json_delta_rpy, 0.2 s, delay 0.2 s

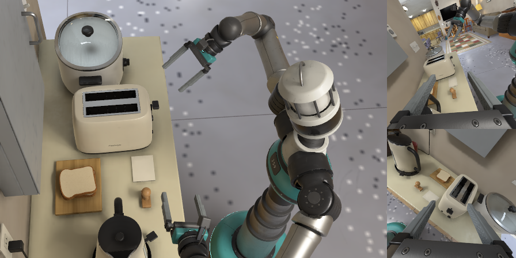R 367 -275 1225, 70 19 -69, 47 -85 24, 80. L 398 138 1228, 3 -95 -33, -97 5 -23, 80. Camera 546 659 2356, -16 -54 -83, -99 14 10

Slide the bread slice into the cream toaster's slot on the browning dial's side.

{"right": {"position": {"x": 21.4, "y": 28.9, "z": -29.7}, "rotation": {"roll": -4.6, "pitch": 2.4, "yaw": 5.8}, "grip": 0.76}}
